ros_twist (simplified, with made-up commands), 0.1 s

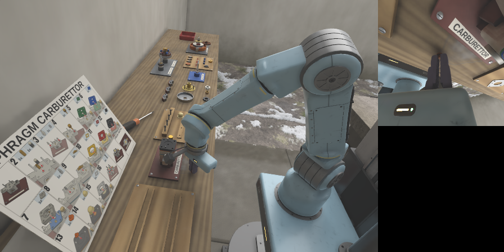R 457 32 23, 0 0 -100, 77 -64 0, 4. Camera 450 539 579, 5 -80 -60, -99 -13 8

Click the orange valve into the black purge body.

twist: {linear: {x: 0.000, y: 0.000, z: 0.070}, angular: {x: 0.00, y: 0.00, z: 0.00}}
gripper: {position: 0.000}
